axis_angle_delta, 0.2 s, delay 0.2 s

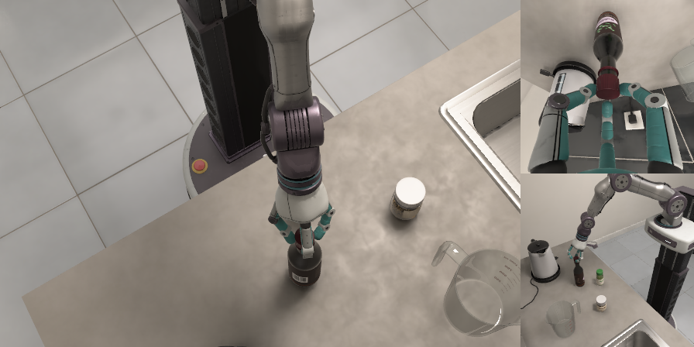R 516 -205 210, 34 -16 -93, 78 60 19, 26, tips 0 -21 123, 20 12 123, -13 8 121. Camera 780 -379 1195, -37 16 -92, 52 85 -6

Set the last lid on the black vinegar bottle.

position: -0.1 0.1 -0.5; rotation: 0.96 0.11 0.26 0.1; gripper: 1.2; thumb: 0.0 0.4 -0.1; index: -0.6 -0.3 -0.2; middle: 0.0 0.0 0.0
